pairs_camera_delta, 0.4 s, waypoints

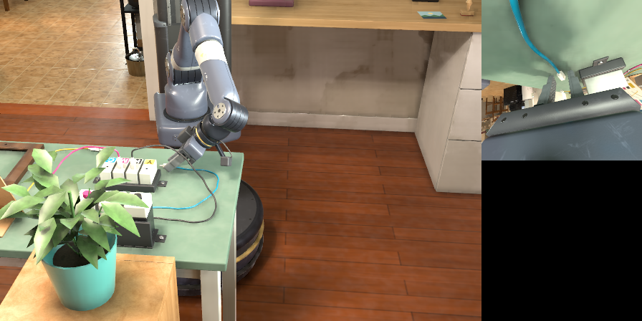R -182 7 1462, -70 52 49, -19 53 -83, 26. Base. Camera 802, 0 -85 -53

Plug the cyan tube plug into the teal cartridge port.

position x=-2 y=+2 z=+2 rotation rx=-0.3 ry=-0.1 rz=-0.4 grip=-26 | base forward=+0 left=-1 turn_left=+0.0
